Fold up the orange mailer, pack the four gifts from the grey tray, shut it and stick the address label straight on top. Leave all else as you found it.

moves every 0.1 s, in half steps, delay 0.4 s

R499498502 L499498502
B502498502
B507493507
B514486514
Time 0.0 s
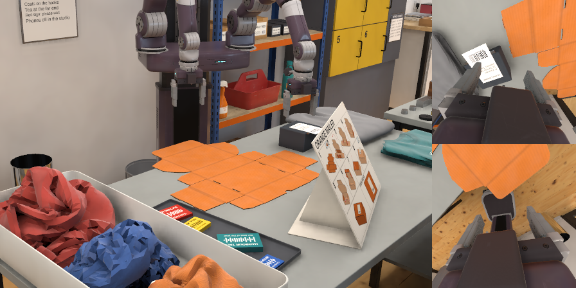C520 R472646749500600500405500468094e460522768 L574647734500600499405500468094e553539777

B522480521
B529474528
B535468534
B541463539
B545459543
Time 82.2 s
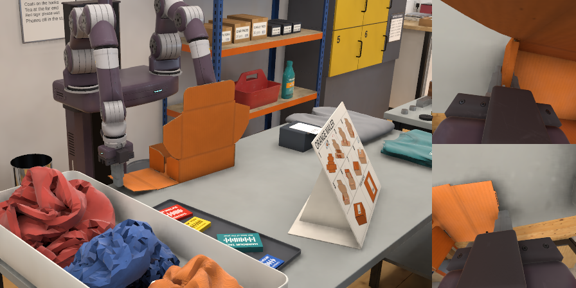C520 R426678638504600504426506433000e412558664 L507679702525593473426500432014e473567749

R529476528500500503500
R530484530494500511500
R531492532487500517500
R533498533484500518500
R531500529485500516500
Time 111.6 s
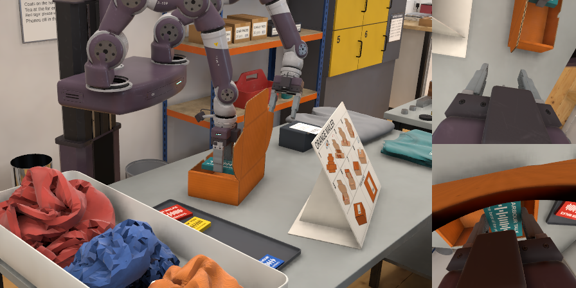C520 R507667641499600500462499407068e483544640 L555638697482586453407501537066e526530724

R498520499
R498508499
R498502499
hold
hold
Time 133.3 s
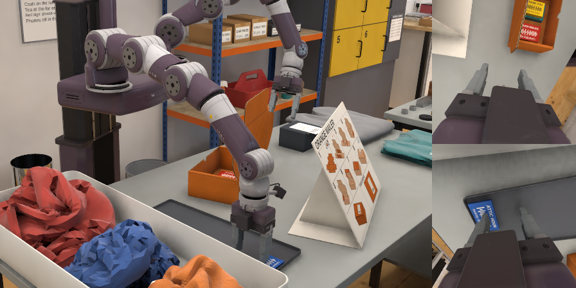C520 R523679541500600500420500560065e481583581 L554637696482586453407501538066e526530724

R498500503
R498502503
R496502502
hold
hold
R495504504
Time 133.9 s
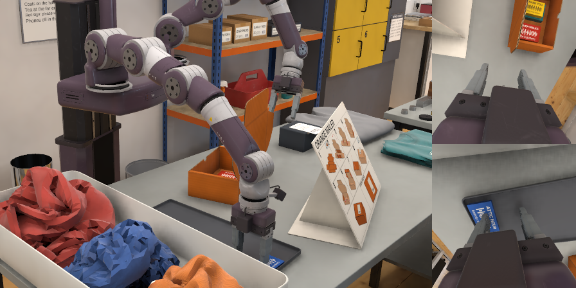C520 R523679541500600499420500560065e481584581 L554637696482586453407501538066e526530724

R494504505
R488504509
R486504512
R483504515
R483504515
R485504513
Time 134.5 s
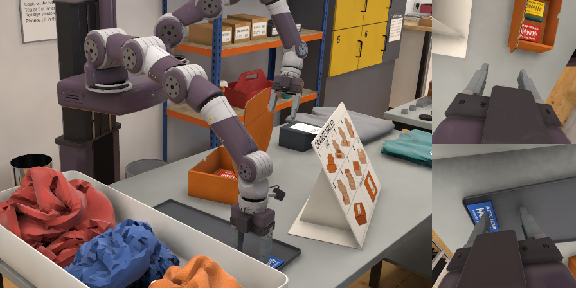C520 R523680541501600499420501560065e481583581 L554637697482586453407501538066e526530724

R482504514503500502500
R482504514
R481504515
R483504515
R483504515
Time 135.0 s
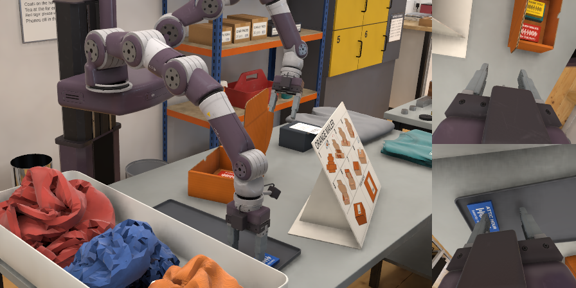C520 R520680544501600499420501560065e481577581 L554638697482586453407501538066e526530724

R483504515
R483504515
R485504513
R485504513
R488504509
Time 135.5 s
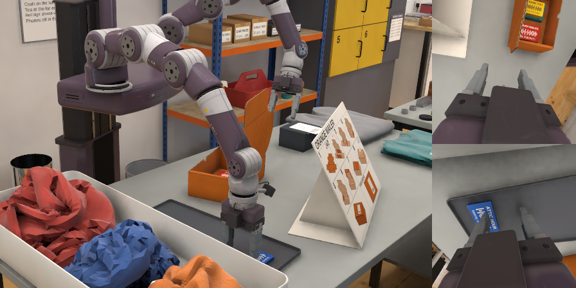C520 R516680546501600499420501560065e480573582 L554637697482586453407501538066e526530724

R490502507
R492498507
R496492502
R505482496
R514476488
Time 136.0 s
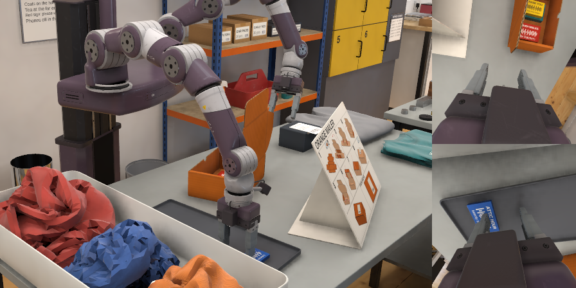C520 R514679548501600499420501560065e480571582 L554637697482586453407501538066e526530724

R527480481
R535486474
R531492476
R525494481
R513496490
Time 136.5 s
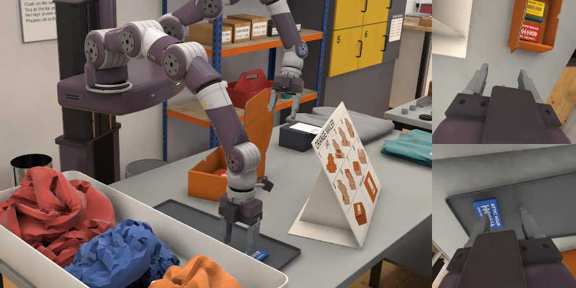C520 R517676546500600500420500560065e481571582 L554637697482586453407501538066e526530724

hold
R499498502
hold
R499500502
R497512500
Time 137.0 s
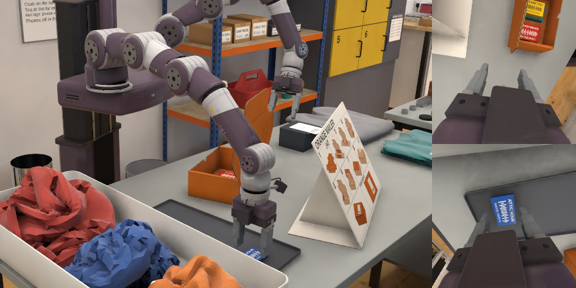C520 R523675542500600500420500560065e481578582 L554637696482587453407501538066e526530724

R496522502
R496524502
R498520503
R499516502
R499512502
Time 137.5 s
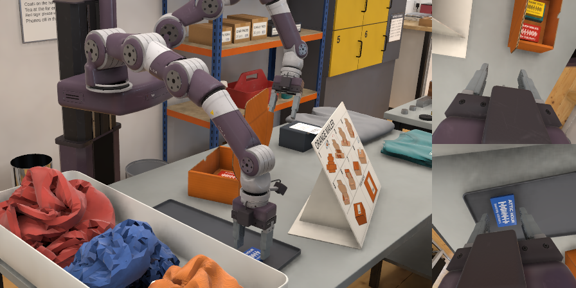C520 R523677542500600500420500560065e481581582 L554637696482586453407501538066e526530724

R497506500
hold
hold
hold
R499498502500502500474
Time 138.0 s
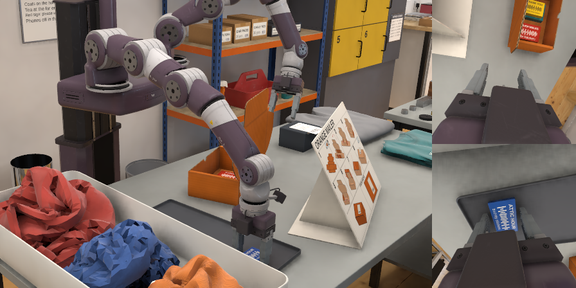C520 R523682542500600500420500560065e481586582 L554637696482586453407501538066e526530724

hold
hold
hold
hold
hold
R496476502
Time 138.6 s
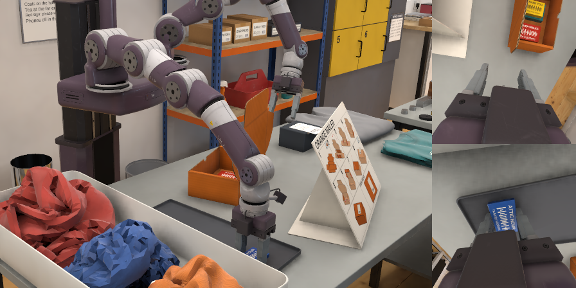C520 R523682542500600500421500561049e481586582 L554637696482586453407501538066e526530724

R496448502
R498412503500498500500
R493392510500492500500
R476396535502466501500
R456418564502436501500
R437452588500412503500
R428480604500396503500
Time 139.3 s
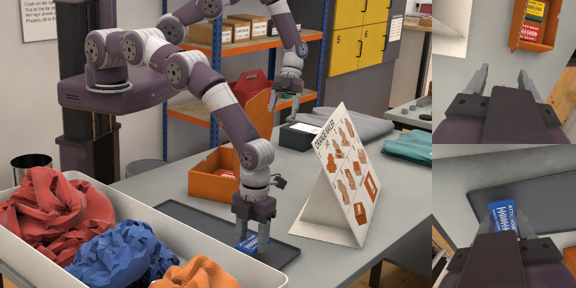C520 R523669542501600499420501560049e481574582 L554637696482586453407500538066e526530724

R423496610502388504500
R423498610503386502500
R425498611502386501500
R430498615502390501500
R447498621500406503500
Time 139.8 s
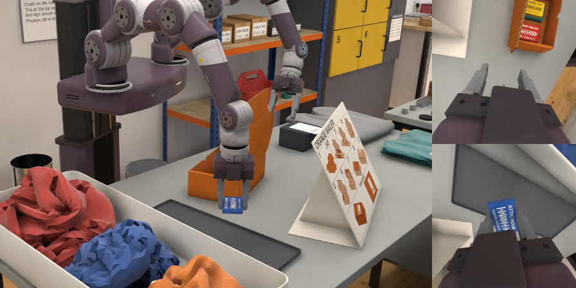C520 R508655565501600499402500482049e476541592 L554637697481586453407500538066e526530724

R471500626500428503500
R499500630502454501500
R521500630503476500500
R535498628503488500500
R542498626
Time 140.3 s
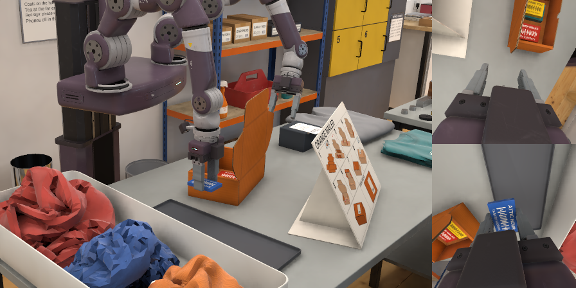C520 R493655596500600499452499412049e475531607 L554637697482586453407501538066e526530724

R544498627
R544498627
R544498627
R543502624
R540518612
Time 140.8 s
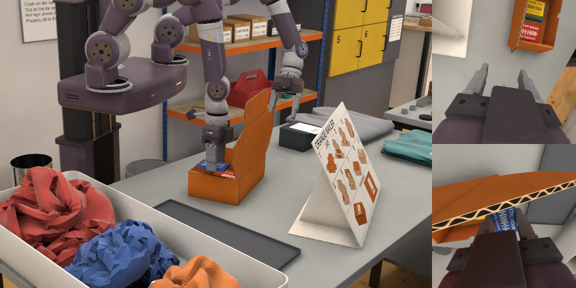C520 R503655629500600499463499407049e482531632 L555638697482586453407501538066e526530724

R532538593
R520566556
R506586522
R500580503
R498562499
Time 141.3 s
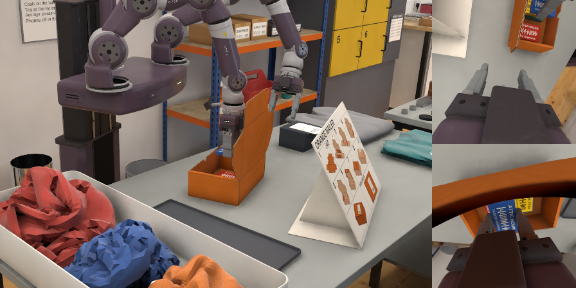C520 R514659659500600499463499407049e486538653 L555638697482586453407501537066e526530724

R497540500
R497522500
R498508499
hold
hold
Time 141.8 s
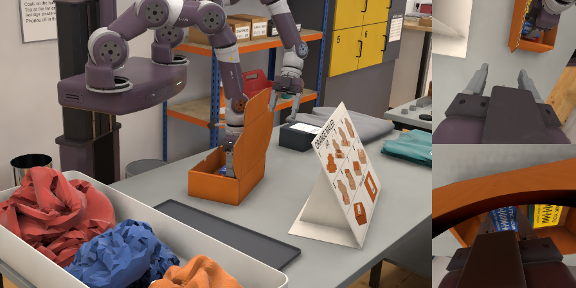C520 R515677662500600500463500407049e491553656 L555638697482586453407501537066e526530723

hold
hold
R497498500500500500513
hold
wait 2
R498488499
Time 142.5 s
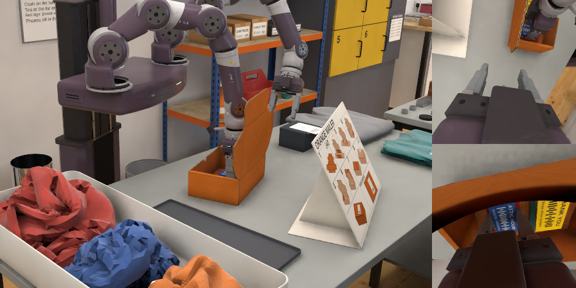C520 R515679662500600500463500407049e491556656 L555638697482586453407501538066e526530724

R498466499
R497434498
R497404498
R492392484501488498500
R486394459503464492500
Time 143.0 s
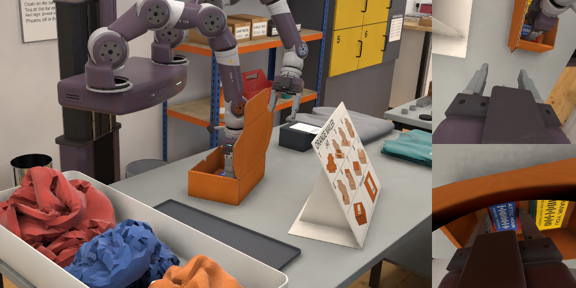C520 R515677662500600500463500407062e491555656 L555638697482586453407501538066e526530724

R477408437507444488500
R474426425507434485500
R474438419506430482500
R471440417506426482500
R467438414506422482500
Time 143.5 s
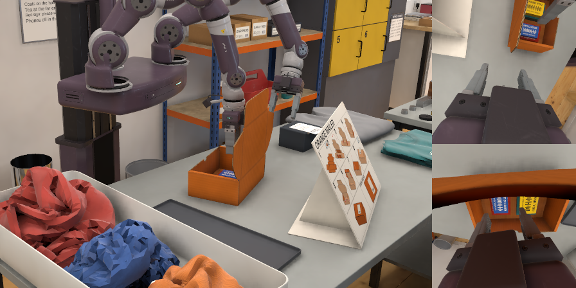C520 R513650655506600504485505401062e480529647 L554638697481586453407500538066e526530724

R465434410507418480500
R465432405509412479500e433476443
R475428405509412479500e464470445 Le503502500
R491424407507418480500e486476449
R528430428505440486500e509490462 L509502489497500500500
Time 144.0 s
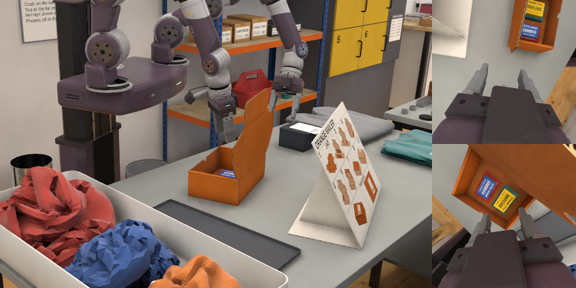C520 R506633632516597519553508416062e458519629 L554637697481586453407500538066e526530724

R569440460502468494500e537500475 L517504475495500504500e504508495
R580468504500488497500 L526510457492500504500e517534481
R566500546 L529514439488500506500
R544516561 L515514438
R525518557 L493512450
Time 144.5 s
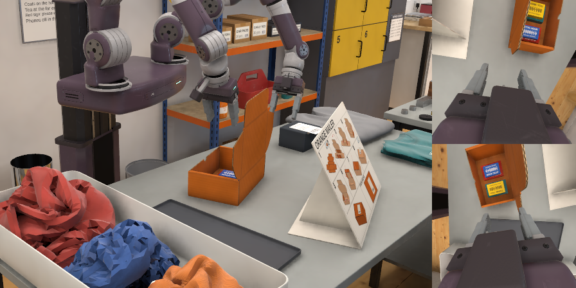C520 R507616613515593535592501460062e453514618 L556638695481586452407501538066e527531723

R510512536 L486506469
R502506514
hold
hold
R499498502
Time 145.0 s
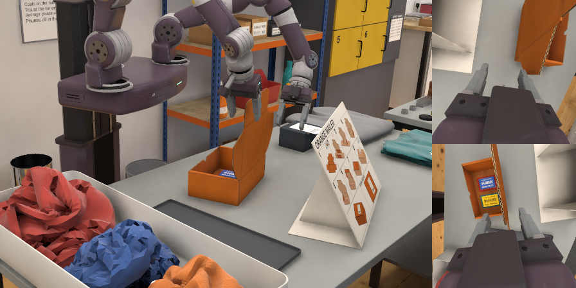C520 R521617624514593534593500462062e463517622 L559642681478582447407500538066e530539716

L497498500
L496498499
L497496498
L497496498
hold
hold
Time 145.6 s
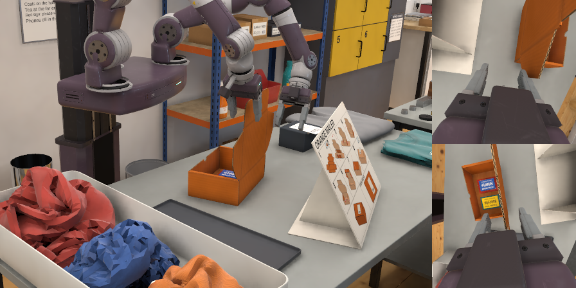C520 R521617625514593535593500462062e463518622 L559642681479582447407500538066e530539716

R497498500500500500460
R497498500500500500460
R498498499500500500460
R498498499500500500478
hold
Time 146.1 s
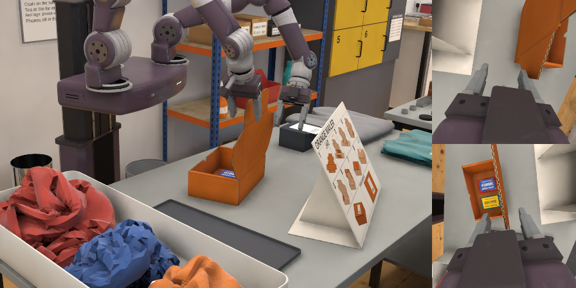C520 R521617625514593535593500462045e463518622 L559641680479582447407500538066e530538715

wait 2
L475496503
L444494507497500500500
L426492498496500502500
L421492482492500504500
L424492462488500506500
